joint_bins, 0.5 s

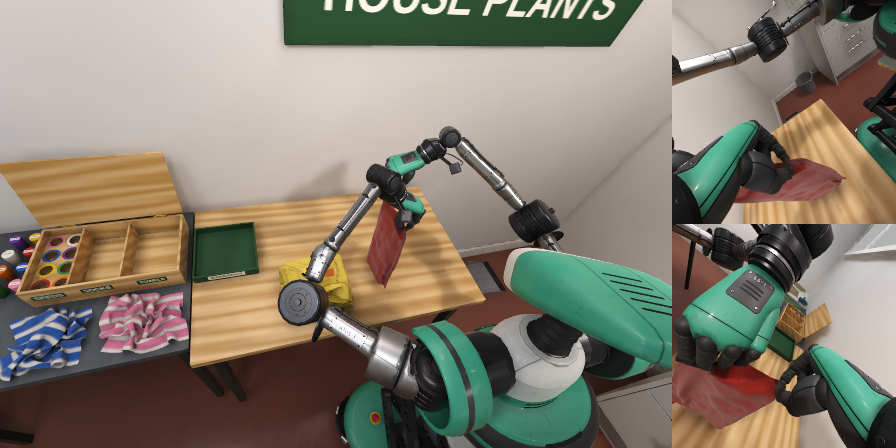R joints 101 6 -62 57 103 -79 -35, 553 108 342, 1 14 -99, 5 99 14, 0, tips 15 41 123, 18 52 124, 7 45 63, -10 43 56, -22 42 51. L joints 91 50 -54 106 112 -88 -27, 432 108 316, 1 0 -100, -5 100 0, 0, tips 16 -40 123, 16 -55 123, 7 -45 63, -10 -43 56, -22 -42 51. Torso joints 234. Base. Camera -32 499 971, 60 -24 -76, -26 -96 10

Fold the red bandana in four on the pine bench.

118 149 123 152 133 134 126 0 128 128 128 128 128 128 128 128 128 128 128 128 128 128 128 121 119 121 134 116 140 135 0 128 128 128 128 128 128 128 128 128 128 128 128 128 128 128 128 128 128 128
